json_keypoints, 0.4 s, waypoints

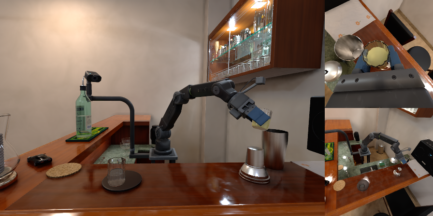R 595 292 173, 60 52 -61, 78 -55 30, 45. Camera 1086 -62 245, -100 5 -6, 5 100 1
{"arm": {"points": [523.1, 230.2, 245.9, 569.9, 310.1, 163.0, 620.7, 274.5, 182.9]}}

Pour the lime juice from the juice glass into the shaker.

{"arm": {"points": [520.3, 244.8, 251.1, 568.9, 323.6, 169.2, 615.3, 291.4, 187.2]}}
